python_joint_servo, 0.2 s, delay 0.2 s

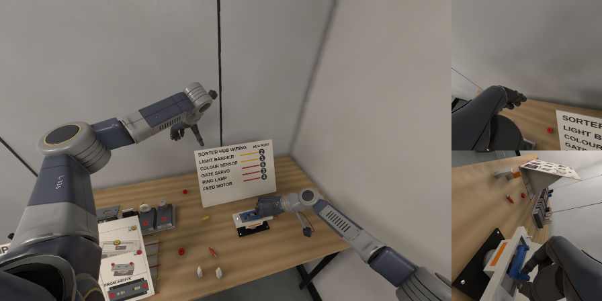R joints 34 56 -86 63 107 -52 -118, 556 -38 103, 47 29 -84, -45 89 6, 0, tips 15 35 124, 16 55 126, 7 45 63, -10 42 56, -22 42 50. L joints 33 99 -84 67 60 -98 101, 636 285 383, 13 -8 -99, -36 -93 3, 96, tips 15 12 123, 21 -106 124, 4 -106 125, -13 -107 122, -28 -104 102. Torso joints 700. Base. Camera 120 20 755, 77 18 -61, 22 -98 0
right.servo_j([0.587, 0.977, -1.508, 1.099, 1.865, -0.910, -2.056])
right.gripper.move(0.000)
right.move_thumb(0.015, 0.035, 0.124)
right.move_index(0.016, 0.055, 0.126)
right.move_middle(0.007, 0.045, 0.063)
right.move_ring(-0.010, 0.042, 0.056)
right.move_little(-0.022, 0.042, 0.050)
left.servo_j([0.576, 1.733, -1.471, 1.172, 1.040, -1.712, 1.771])
left.gripper.move(0.096)
left.move_thumb(0.015, 0.012, 0.123)
left.move_index(0.021, -0.106, 0.124)
left.move_middle(0.004, -0.106, 0.125)
left.move_ring(-0.013, -0.107, 0.122)
left.move_little(-0.028, -0.104, 0.102)
torso.move(0.700)
base.move(0.000, 0.000, 0.000)

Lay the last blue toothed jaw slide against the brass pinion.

right.servo_j([0.587, 0.968, -1.508, 1.091, 1.861, -0.916, -2.073])
right.move_thumb(0.017, 0.046, 0.121)
right.move_index(0.018, 0.044, 0.122)
right.move_ring(-0.011, 0.043, 0.056)
